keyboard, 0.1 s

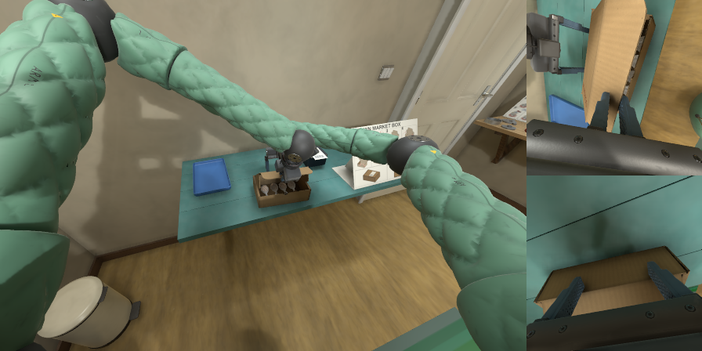R 80 546 702, 7 95 -30, 98 0 21, 100. L 78 428 520, -10 88 46, 18 47 -86, 16. Base. Head 4 39. Camera 616, 0 63 77, 100 0 0

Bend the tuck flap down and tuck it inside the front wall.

L> f3 i3 j1 x1
